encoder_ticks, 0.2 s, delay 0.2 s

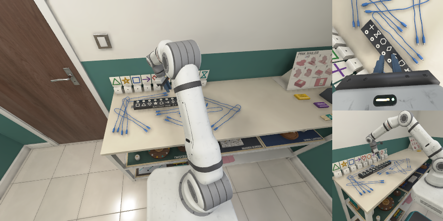R joints -14 40 81 -22 71 -33, 645 66 147, -9 -38 -92, -84 53 -14, 19. Torso joints 519. Base. Camera 1 143 687, 64 -6 -76, -9 -100 0
1889,2504,2968,1803,2859,1671,19,519,0,0,2048

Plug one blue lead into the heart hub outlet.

1840,2676,2776,1695,2886,1468,19,519,0,0,2048
